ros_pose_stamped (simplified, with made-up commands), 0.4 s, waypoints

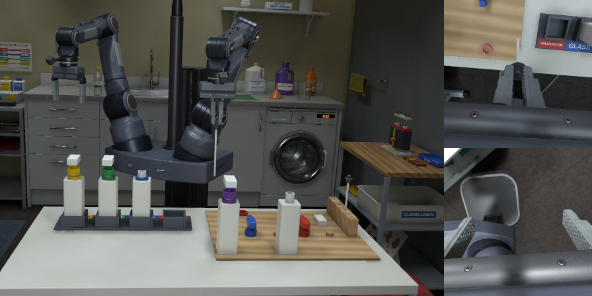R 307 -259 357, 0 0 -100, 0 -100 0, 110. L 356 361 352, 0 1 -100, 50 -87 -1, 10. Base. Camera 1868 1034 635, -90 -38 -22, -40 91 5
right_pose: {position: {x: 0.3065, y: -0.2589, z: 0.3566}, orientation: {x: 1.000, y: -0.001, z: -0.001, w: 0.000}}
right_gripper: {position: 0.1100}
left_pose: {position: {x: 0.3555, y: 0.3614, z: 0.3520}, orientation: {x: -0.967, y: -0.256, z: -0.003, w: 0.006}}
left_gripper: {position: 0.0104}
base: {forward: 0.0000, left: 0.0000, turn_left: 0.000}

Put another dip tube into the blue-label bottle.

right_pose: {position: {x: 0.3068, y: -0.2591, z: 0.3565}, orientation: {x: 1.000, y: 0.000, z: -0.001, w: 0.000}}
left_pose: {position: {x: 0.4339, y: 0.2419, z: 0.3772}, orientation: {x: -0.967, y: -0.257, z: -0.003, w: 0.003}}
left_gripper: {position: 0.0000}
base: {forward: -0.0001, left: 0.0002, turn_left: 0.000}
